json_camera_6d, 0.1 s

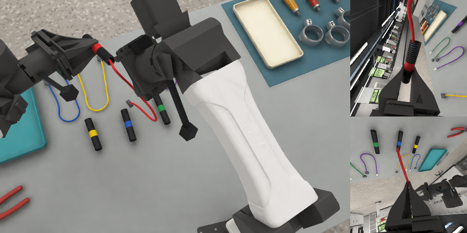R -72 -49 541, -57 3 82, -65 59 -47, 3. L -178 -154 582, 70 -62 36, 4 53 85, 20. Camera 760, 1 -33 -94
{"right": {"position": [-0.072, -0.049, 0.541], "rotation": [0.498, 0.807, 0.318, -0.654, 0.590, -0.474], "gripper": 0.003}, "left": {"position": [-0.178, -0.154, 0.582], "rotation": [0.715, 0.576, -0.396, 0.040, 0.533, 0.845], "gripper": 0.020}}

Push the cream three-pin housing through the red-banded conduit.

{"right": {"position": [-0.066, -0.044, 0.533], "rotation": [0.490, 0.806, 0.333, -0.655, 0.592, -0.470], "gripper": 0.000}, "left": {"position": [-0.178, -0.154, 0.582], "rotation": [0.714, 0.576, -0.397, 0.039, 0.533, 0.845], "gripper": 0.016}}
